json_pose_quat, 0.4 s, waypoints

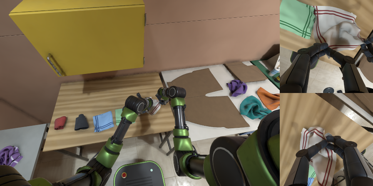R 547 -237 888, 13 -1 -99, -79 -60 -10, 0, tips 0 -6 142, 12 8 145, -12 7 144. L 473 -100 929, 21 -1 -98, 35 -93 9, 0, tips 0 3 143, 12 -4 144, -12 -7 146. Base. Head -9 54. Camera 105 -12 1654, 57 -9 -82, -15 -99 0
{"right": {"position": [0.547, -0.237, 0.888], "rotation": [0.026, -0.893, 0.444, -0.062], "gripper": 0.000, "thumb": [0.000, -0.006, 0.142], "index": [0.012, 0.008, 0.145], "middle": [-0.012, 0.007, 0.144]}, "left": {"position": [0.473, -0.100, 0.929], "rotation": [0.025, 0.977, 0.184, 0.104], "gripper": 0.000, "thumb": [0.000, 0.003, 0.143], "index": [0.012, -0.004, 0.144], "middle": [-0.012, -0.007, 0.146]}, "base": [0.000, 0.000, 0.000], "head": [-0.152, 0.951]}

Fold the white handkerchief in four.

{"right": {"position": [0.533, -0.250, 0.936], "rotation": [0.043, -0.894, 0.434, -0.102], "thumb": [0.000, 0.000, 0.140], "index": [0.012, 0.003, 0.142], "middle": [-0.012, 0.002, 0.142]}, "left": {"position": [0.484, -0.099, 0.953], "rotation": [0.036, 0.969, 0.202, 0.134], "thumb": [0.000, -0.003, 0.140], "index": [0.012, 0.000, 0.142], "middle": [-0.012, 0.000, 0.143]}, "head": [-0.152, 0.949]}
